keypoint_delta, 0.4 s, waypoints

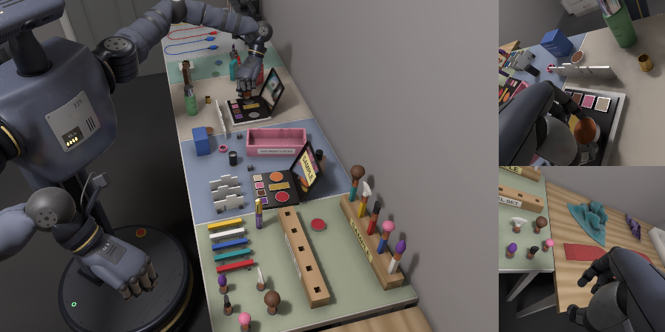R -236 695 395, 0 100 0, 93 0 -36, 16, tips 15 25 124, 15 69 126, 7 44 74, -10 40 66, -22 40 59. L -47 864 1258, 0 100 -2, 52 2 86, 22, tips 15 -20 124, 15 -70 126, 7 -45 63, -10 -43 56, -22 -42 51. Base. Camera 1735, -3 70 71, 100 4 0

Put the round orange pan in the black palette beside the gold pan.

R499499500504501499495501502t500501500i500499500m500500500r500500500l500500500 L507516496494500487510500513t500488498i501511498m500500501r500499500l500500500 B500500500
